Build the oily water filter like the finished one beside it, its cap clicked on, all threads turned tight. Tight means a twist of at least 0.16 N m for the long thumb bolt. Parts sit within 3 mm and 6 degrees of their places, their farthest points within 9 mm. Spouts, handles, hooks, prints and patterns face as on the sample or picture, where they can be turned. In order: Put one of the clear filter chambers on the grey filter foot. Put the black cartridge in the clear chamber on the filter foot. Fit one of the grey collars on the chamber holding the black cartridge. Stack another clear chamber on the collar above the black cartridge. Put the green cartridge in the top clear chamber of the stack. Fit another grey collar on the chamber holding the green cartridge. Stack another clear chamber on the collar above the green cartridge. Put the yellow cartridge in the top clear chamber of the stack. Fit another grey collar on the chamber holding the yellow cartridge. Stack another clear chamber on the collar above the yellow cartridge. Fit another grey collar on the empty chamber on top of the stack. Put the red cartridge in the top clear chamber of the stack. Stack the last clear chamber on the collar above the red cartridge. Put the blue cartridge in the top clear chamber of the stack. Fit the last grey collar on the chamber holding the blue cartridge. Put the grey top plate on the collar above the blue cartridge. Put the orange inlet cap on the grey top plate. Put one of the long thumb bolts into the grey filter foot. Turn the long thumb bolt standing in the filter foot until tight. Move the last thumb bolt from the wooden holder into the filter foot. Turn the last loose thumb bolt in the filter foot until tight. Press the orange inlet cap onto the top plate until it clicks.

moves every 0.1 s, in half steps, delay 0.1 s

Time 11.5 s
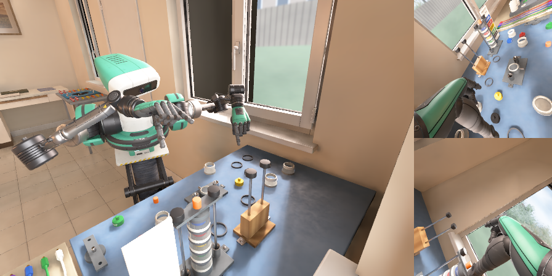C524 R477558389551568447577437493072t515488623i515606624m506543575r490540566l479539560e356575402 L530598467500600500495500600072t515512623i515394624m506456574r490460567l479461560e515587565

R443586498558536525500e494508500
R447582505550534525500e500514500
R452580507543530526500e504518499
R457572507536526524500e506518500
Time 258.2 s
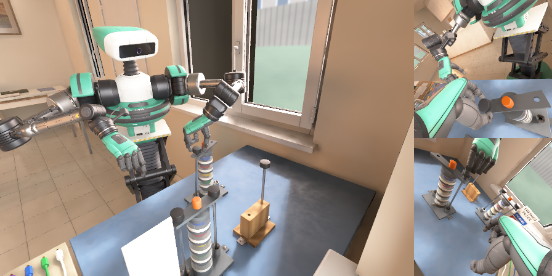C524 R436594396500600499589500455049t515503624i515590625m506544575r490540566l478539559e331562411 L488582413500600500599500485020t517478625i515430625m507455563r490457556l478459551e530541486

L501498501500458500500m500500507r500501505l501501504
L500496503500442500500i500499500m500500506r500501503l500501503
L499498501501438501500m499500505r500499504l500500502
L500498500499452501500t499500500m499500504
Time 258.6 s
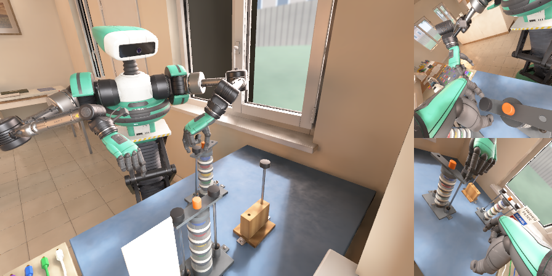C524 R436594396500600499589500455049t515503624i515590625m506544575r490540566l478539559e330562411 L488583413500600500598499518027t516482625i515424625m507456571r490459561l478460555e533540493

L500500500499470501500r499499503l500500502
L500500500500486500500r500500502
Ll500500502
Lr500501501
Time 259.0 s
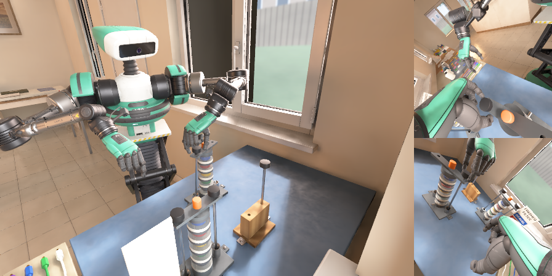C524 R436594396500600499589500455049t515503624i515590625m506544575r490540566l478539559e330562412 L488583413500600500593500536027t515482625i515424626m506456574r490458564l478461557e535540499

Lr500501501
Ll501500501
Lr500501501
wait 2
L497498503500506500500
L496498504500512500500
L497500503500512500500
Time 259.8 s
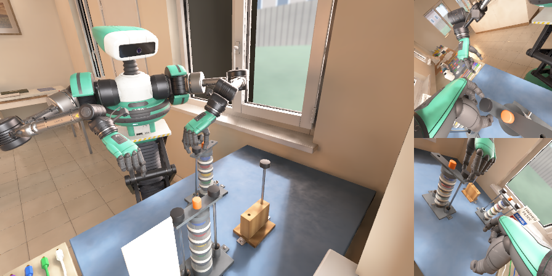C524 R436594396500600499589500455049t515503624i515590625m506544575r490540566l478539559e330562411 L488582413500600500594500533027t515482625i515424626m506456574r490460566l479461559e535540499

L499500501500510500500t500496500i500503500
Lt500490500i500509500
Lt500487500i501513500
Lt500496499i500504499
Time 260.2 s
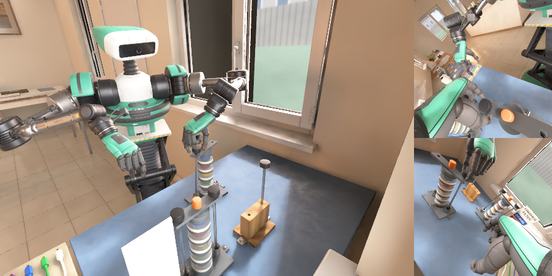C524 R436594396500600499589500455049t515503624i515590625m506544575r490540566l478539559e330562411 L488582413500600500596500528018t515476625i515429626m506456574r490460566l479461559e534540497

Lt501486496i502514496m500500499r500500498l500500499
Lt503473490i504526490m500500497r500500497l500500497
L500500500500504500500t504465485i505533486
L501498501500526500500t504467486m500500497r500500497e494498481
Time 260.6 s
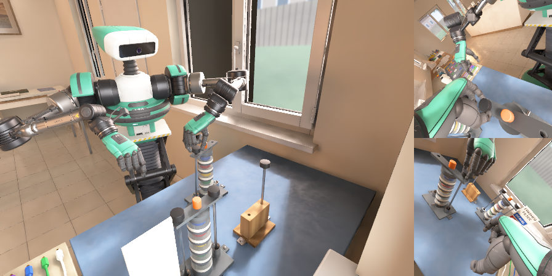C524 R436594396500600499589500455049t515503624i515590625m506544575r490540566l478539559e330562411 L488583413500600500596500528013t515472624i516432625m506456572r490460564l479461557e534540497

L501498501500550500500t504467486i505533486m500500497r500500497l501499498
L500500500499562499500m500500497l501499498
L499500499499560499500m500500497r500500497l501499498e477498448
L499500501500540500500m500500497l500500498
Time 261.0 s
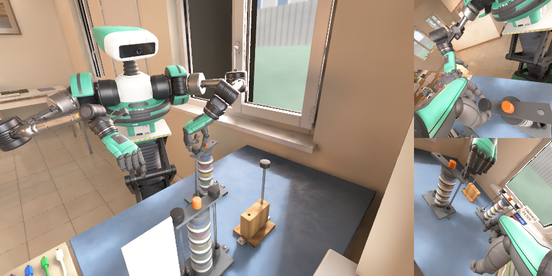C524 R436594396500600499589500455049t515503624i515590625m506544575r490540566l478539559e330562411 L488582413500600500600500494013t515472624i515432625m506456568r490460561l479460555e532541490

Lm500500497r500499497l500500498
hold
Lm500499498r500499498l500499498
hold
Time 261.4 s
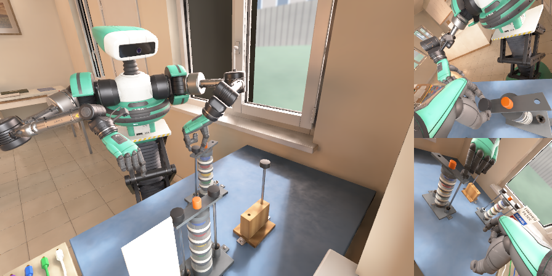C524 R436594396500600499589500455049t515503624i515590625m506544575r490540566l478539559e330562411 L488582414499600500598501481013t515472624i515432625m506456565r490459558l479460553e530541486

hold
Lm500499499r499499499
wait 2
Lt502483495i503518495
Lt500499500i500501500r501500500
Lt500501500i500499500
Lt500501500i500498500
L500500500t500501500i500498500
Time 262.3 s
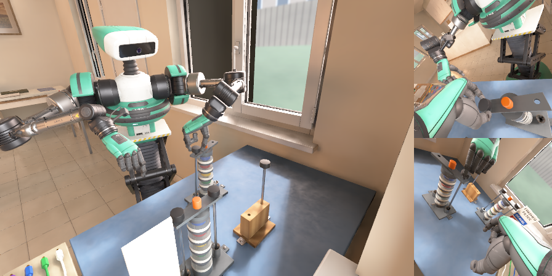C524 R436594396500600499589500455049t515503624i515590625m506544575r490540566l478539559e330562411 L488582414500600500598500482017t515474624i514430625m506454563r491458556l478459551e530540486

L500500500500496500500t500502500i500498500
L500498500500480500500t500509500i500493500m500501504r499500503l500500502
L500498500500462500500t500508500m500500506r499501504l500501503
L500498500500444500500t500505500i500497500m500500506l500502506
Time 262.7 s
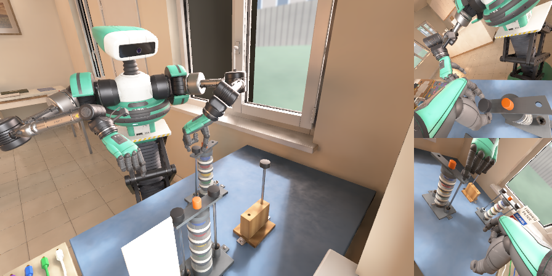C524 R436594396500600500589500455049t515503624i515590625m506544575r490540566l478539559e330562411 L488582413500600500600500491024t515479625i514425625m506455565r490459558l478459552e530541487

L500498500500436500500i500501500m500500506r500501506e520490555
L501498501500448500500m500501505l500500503
L499498501500466500500m500500502r500500504l501500502
L499500501500484500500m500500502r500500502
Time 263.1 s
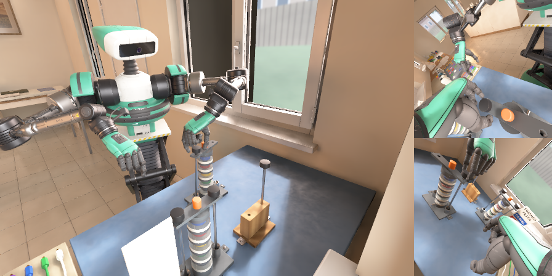C524 R436594396500600499589500455049t515503624i515590625m506544575r490540566l478539559e330562412 L488582414500600500596500529027t515482624i514424625m506456572r490460564l478460557e534539497

Lm500500501
Lr500500501l500500501
Lm500501501
hold
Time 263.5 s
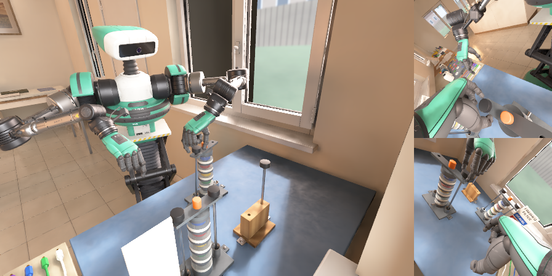C524 R436594396500600500589500455049t515503624i515590625m506544575r490540566l478539559e330562412 L488582414500600500594500533027t515482624i514424625m506456573r490460566l479461559e534539499

hold
L500500500
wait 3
L500500500500502500500t500497500i500503500
Lt500491500i500508500
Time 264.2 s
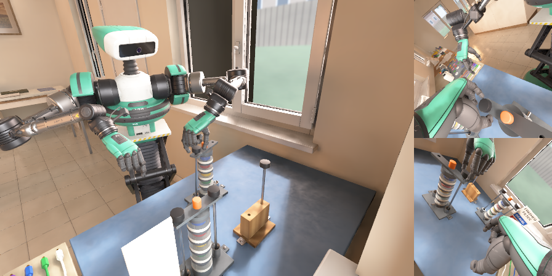C524 R436594396500600499589500455049t515503624i515590625m506544575r490540566l478539559e330562412 L488582414500600500594500533027t515482624i514424625m506457574r490460566l478460559e534539499

Lt500488500i501512500
Lt500494500i501507500
Lt501491498i502510498m500500499r500500499
Lt502478492i503522492m500500497r500500497l500500498
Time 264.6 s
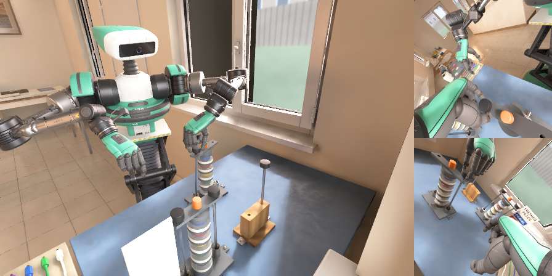C524 R436594396500600499589500455049t515503624i515590625m506544575r490540566l478539559e330562412 L488582414500600500595500532016t515475625i515431626m506457574r490460566l478460559e534539498

L500500500500504500500t504466486i505532486l501500497
L500500500500524500500m500500497r500500497
L500498500500548500500t504466486i506532486m500500497r500500497l501499498
L497500500500564500500m500500497r500500497l501500498
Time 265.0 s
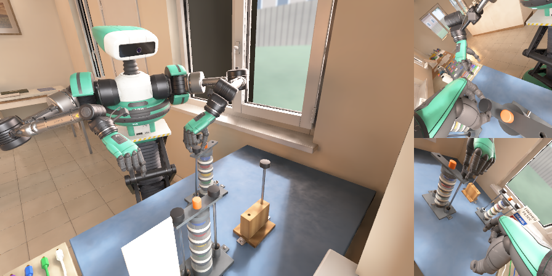C524 R436594396500600499589500455049t515503624i515590625m506544575r490540566l478539559e330562412 L488583414500600500595500530013t515473624i515433625m506457571r490460563l479460557e534540497

L499500499500562500500m500500497r500500497l500500498
L500500500500540500500
Lm500500497r500499497l500500498
hold
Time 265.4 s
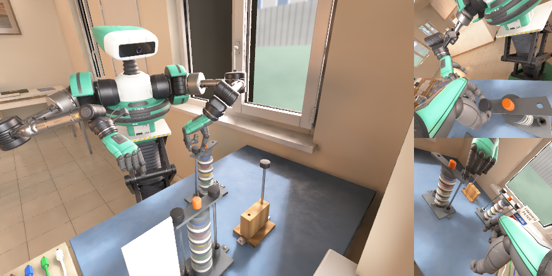C524 R436594396500600499589500455049t515503624i515590625m506544575r490540566l478539559e330562412 L488582413499600500599501487013t515473624i515433625m506457567r490460560l479460554e530541487

Lm500500497r500499498l500499498
hold
Lm500499498r500499499l500499499
hold
hold
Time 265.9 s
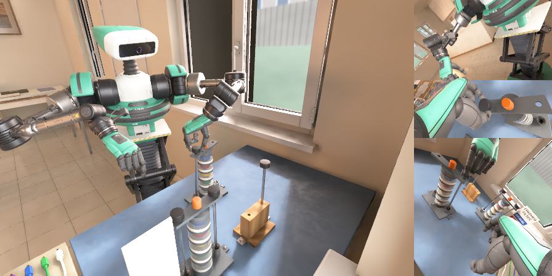C524 R436594396500600499589500455049t515503624i515590625m506544575r490540566l478539559e330562412 L488582413499600500599501486013t515473624i515433625m506456563r490459557l478459552e530541487

Lt502474491i504525491l500499499
Lt501491498i502509498l500500499
Lt500501500i500499500l500501500
Lt500501500i500499500l500501501
Lt500501500i500498500
L500500500500496500500t500502500i500498500e503494506
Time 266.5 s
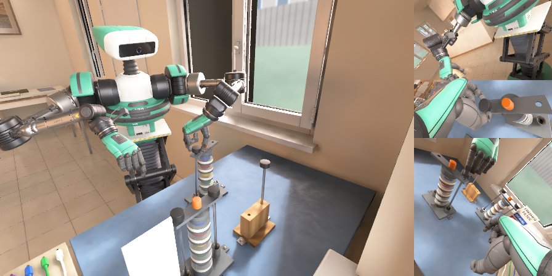C524 R436594396500600499589500455049t515503624i515590625m506544575r490540566l478539559e330562412 L488582413500600500599500487017t515475624i515431625m506456563r490458557l478459552e530541487

L500498500500474500500t500506500i500495500m500501502r500501502l501500501e510488523
L500498500500450500500t500508500i500493500m500501506r500501504l500500503
L501496501500426500500t500505500i500495500l501501503
L500498503500410500500i500499500m500500506l500501502
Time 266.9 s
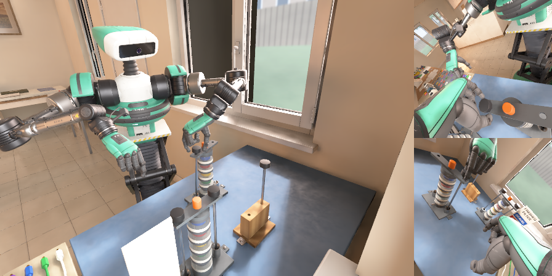C524 R436594396500600499589500455049t515503624i515590625m506544575r490540566l478539559e330562411 L488582413500600500599500510026t515481624i515425625m506457567r490459560l478460554e532540491

L499498501500402500500m500500506r500500502l501502503
L499498501500402500500e513482569
L497498500501402501500r500500502l501501503
L497496500501402501500r500500502
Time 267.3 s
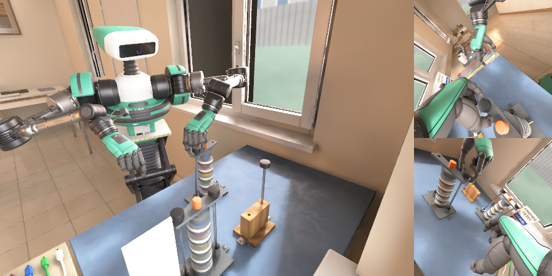C524 R436594396500600499589500455049t515503624i515590625m506544575r490540566l478539559e330562411 L488583414501600501576499565026t515482624i515425625m506457573r491459562l479462557e536538506

L496498501501402501500
L497500500500402500500r499500502l500499501
L500500500500400500500
L499500499501400499500r500500502l500499501e488470454
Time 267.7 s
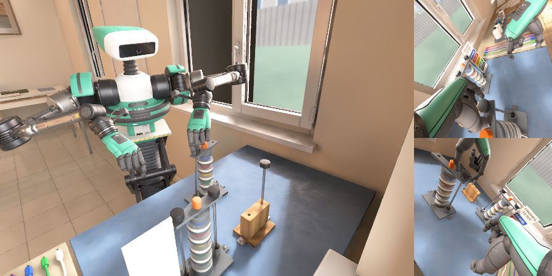C524 R436594396500600499589500455049t515503624i515590625m506544575r490540566l478539559e330562411 L488583414500600500507500600026t515482624i515425625m506457574r490459564l479461559e536535510

L499500499503398500500
L500500497503400500500
L501500499501402499500e466470415
L501500499503410497500
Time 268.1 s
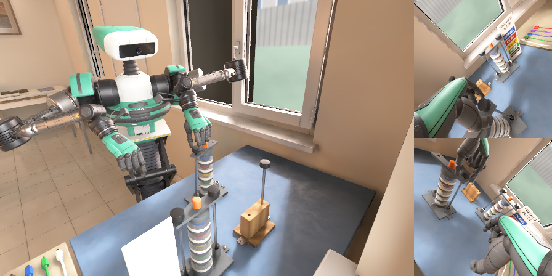C524 R436594396500600499589500455049t515503624i515590625m506544575r490540566l478539559e331562411 L488582413499600499440500580026t515482624i515425625m506457574r490459566l479461559e533530499

L500500500503430497500
L499502501504454499500e474486456
L501502501503476500500
L501500501
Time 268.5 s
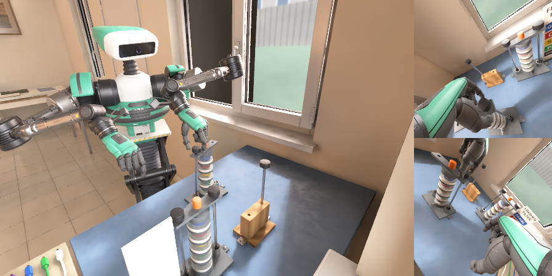C524 R436594396500600499589500455049t515503624i515590625m506544575r490540566l478539559e330562411 L488583413500600500412500547026t515482624i515425625m506457574r490459566l479461559e527525486

hold
hold
hold
hold
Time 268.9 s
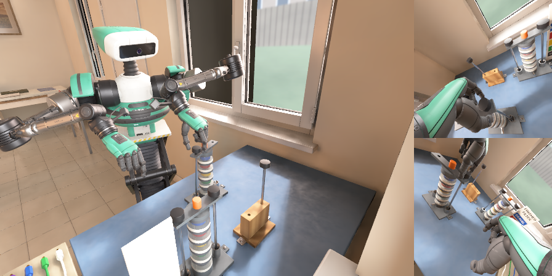C524 R436594396500600499589500455049t515503624i515590625m506544575r490540566l478539559e331562411 L488582414500600500411500546026t515482624i515425625m506457574r490459566l479461559e526525485

hold
hold
L501500499500482500500
L504500499500466500500
L503500497500464500500
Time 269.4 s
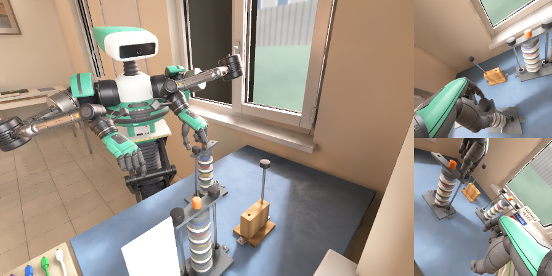C524 R436594396500600499589500455049t515503624i515590625m506544575r490540566l478539559e331562411 L488582413500600500409500542026t515482624i515425625m506457574r490459566l479461559e525525484

L501500499501470499500t500497500i500503500
L500500500501482499500t500491500i500508500
L501500501t500488500i500512500
Lt500492500i500508500
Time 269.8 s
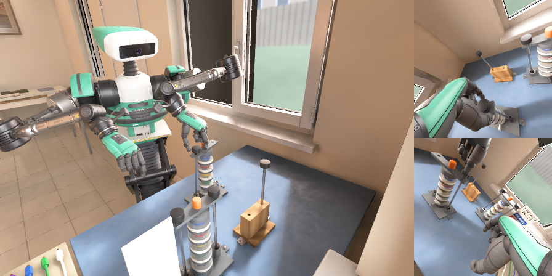C524 R436594396500600499589500455049t515503624i515590625m506544575r490540566l478539559e331562411 L488583413500600500402500522019t515477624i515430625m506457574r490459566l479461559e523525479

Lt501496499i501505499r500500499
Lt501490497i502510497m500500497r500500497l500500498
L500500500500504500500t502484495i503516495
L500498500499526501500m500500497r500500497l501500497
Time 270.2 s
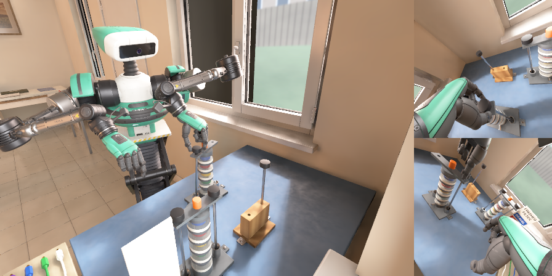C524 R436594396500600499589500455049t515503624i515590625m506544575r490540566l478539559e331562411 L488583413500600500402500522015t515475624i515433625m507457572r490459564l479461558e523525480

L499498501499556501500t501482495i502517495m500500497r500500497
L500498503499586501500m500500497l501499498e539506570
L500496503497604500500m500500497r500500497l500500498
L500496503497612500500m500500497l500500498
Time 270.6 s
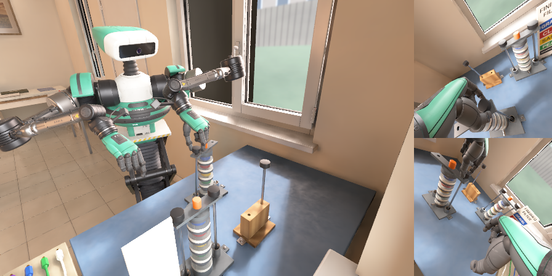C524 R436594396500600500589500455049t515503624i515590625m506544575r490540566l478539559e330562411 L488583413500600501422499562014t515474624i515433625m507457568r490459561l479460556e528526488

L500498503497614500500m500500497r500500497l500500498
L500498500497612500500e527532586
L501498499496608501500m500499497r499499498l500499498
L503496500497602503500
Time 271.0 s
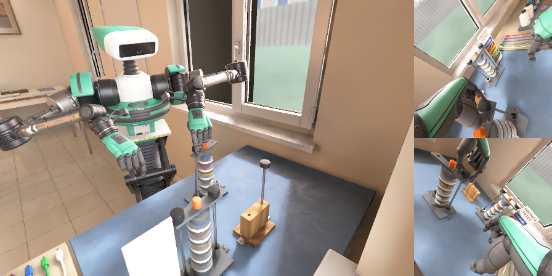C524 R436594396500600500589500455049t515503624i515590625m506544575r490540566l478539559e330562412 L488583413501600501490499599014t515474624i515433625m507457565r491459558l479460553e535532506

L503496500499598501500
L503498500499596501500m500499499r500499499l500499499
L503500497499596501500
L501500499500600500500
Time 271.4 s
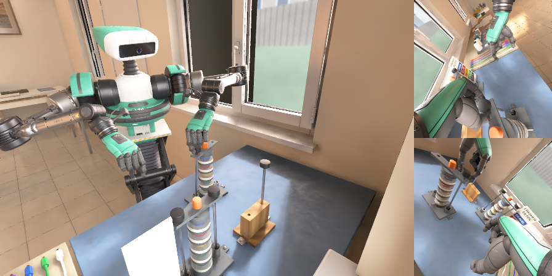C524 R436594396500600499589500455049t515503624i515590625m506544575r490540566l478539559e330562411 L488583413501600500557500582015t516474624i515433625m507455563r490458557l478459552e537537510

L500502500500608500500r500499499
L500502500500608500500
L500500500500596500500
L500500500500574500500
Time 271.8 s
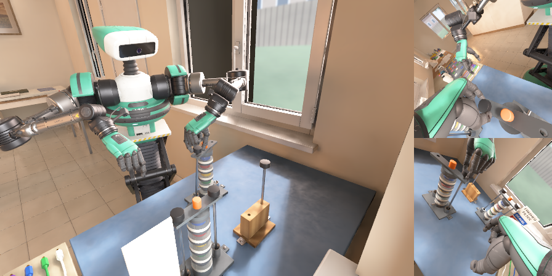C524 R436594396500600499589500455049t515503624i515590625m506544575r490540566l478539559e330562411 L488583413500600499598500522015t516475624i515434625m507455563r490457556l478458551e534541498

L500500500501542499500
hold
L501500501
hold
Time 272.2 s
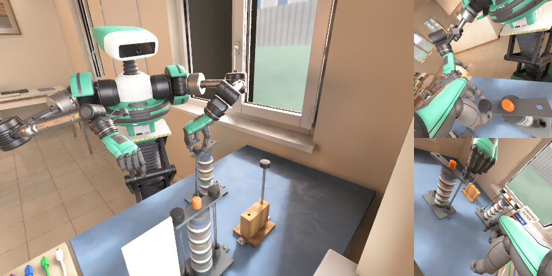C524 R436594396500600499589500455049t515503624i515590625m506544575r490540566l478539559e330562411 L488583413499600500600501496015t516475624i515434625m507455563r490457556l478458551e531542489

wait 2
L496500501t499479494i503519495
L490498501t500478493i504519494
L489498502
L488498505
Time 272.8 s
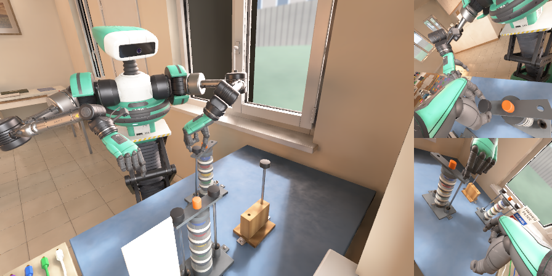C524 R436594396500600499589500455049t515503624i515590625m506544575r490540566l478539559e330562411 L487583413499600500600501496015t515475624i515434625m507455563r490457556l478458551e531542489

L488500508
L490500509i501519494
L490500509
L492502510t504478494
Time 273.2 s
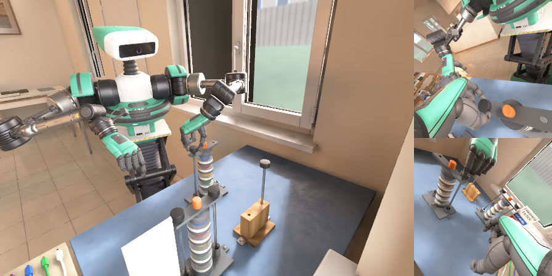C524 R436594396500600499589500455049t515503624i515590625m506544575r490540566l478539559e330562411 L485583415500600500600500496015t513474624i517434625m507455563r490457556l478458551e531542490

hold
hold
hold
hold
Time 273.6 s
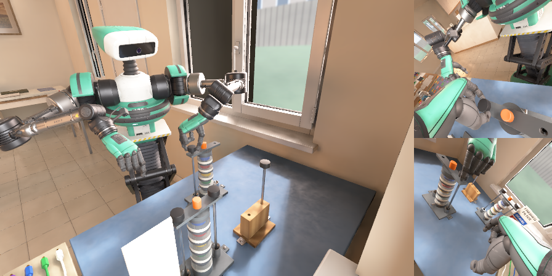C524 R436594396500600499589500455049t515503624i515590625m506544575r490540566l478539559e330562411 L484583416500600500600500496014t513473624i515433625m507455563r490457556l478458551e532542490

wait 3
R497498503504504499500 L501502501500524500500e491494481
R493494507509510495500 L501502501500550500500t505480494i503521493
R488492508513516491500 L503502500500576500500
R485492511516518491500 L501504501500594500500e459500427
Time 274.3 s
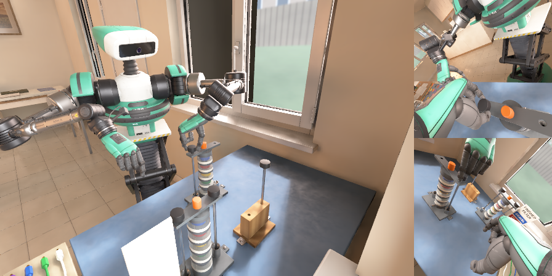C524 R435593397502600502588500452049t515503624i515590625m506544575r490540566l478539559e329562412 L484583416500600500598500480014t514473624i515433625m507455563r490457556l478458551e530541486

R485490513518520490500 L501504501499602499500
R485490516516520488500 L501504501499604499500e451480437
R485488513515520487500 L501504501500604500500e449458446
R484490515516520488500 L501504501500602500500e448434458
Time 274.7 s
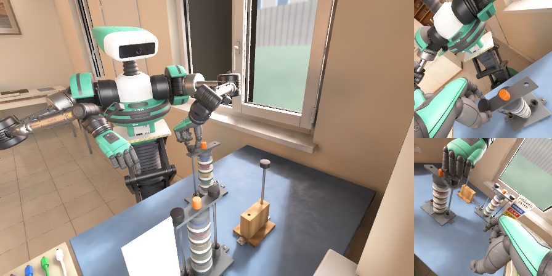C524 R433591400510599513580499440049t515503624i515590625m506544575r490540566l478539559e324562415 L484582415500600499563500422014t516473624i515433625m507455563r490457556l478458551e521540473

R485490513515520487500 L503504500501588499500e452434468
R487492512513518488500 L503504500500570497500e463442480
R491494508510512491500 L503500500499540499500
R496496504506508495500 L504496502500516500500
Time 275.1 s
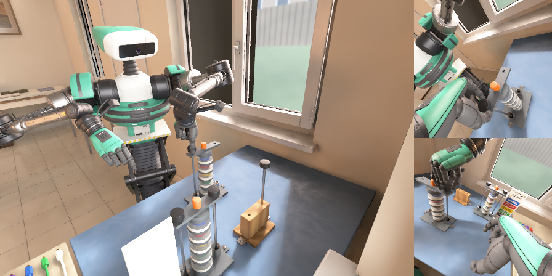C524 R430589403522595521571499429049t515503624i515590625m506544575r490540566l478539559e318561419 L484582415500600500507500400015t516474624i515434625m507455563r490457556l478458551e512528466

R500498503 Le497494500
hold
hold
L501498501
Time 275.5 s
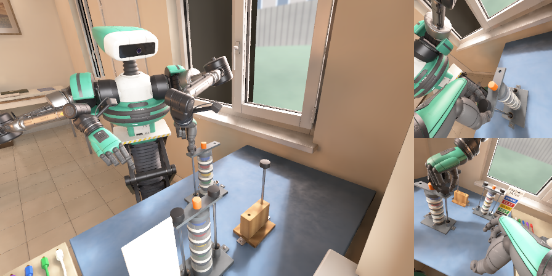C524 R429589403525594523568499427049t515503624i515590625m506544575r490540566l478539559e316560420 L484582415500600500499500400015t516474624i515434625m507455563r490457556l478458551e511526466

hold
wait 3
R503498503
hold
hold
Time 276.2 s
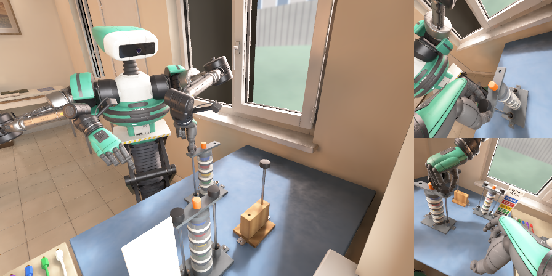C524 R429589403525594523568500427049t515503624i515590625m506544575r490540566l478539559e316560420 L484582415500600500500500400015t516474624i515434625m507455563r490457556l478458551e511526466

hold
Lt500489497i501510497
L501498501500498500500t499500500i500501500
Lt500501500i500499500
L501498501500500500500t501501500i501498500
R500500500 Lt501501500
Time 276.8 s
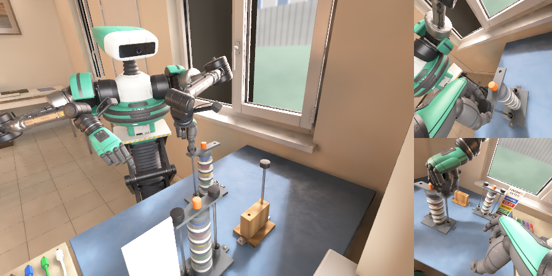C524 R429589404525594523568500427049t515503624i515590625m506544575r490540566l478539559e317560420 L484582415500600500500500400017t515476625i515432625m507455563r490457556l478458551e511526466

L500494500t501502500i500497500
L500470500500498500500t500507500i500493500m500501504r500500503l500501501e491472505
L503446500500490497500t499503500i499497500m500501506r500501504e481446509
L512442508502460490500t499506500i499493500m500502507r500501503l501502505e492450518
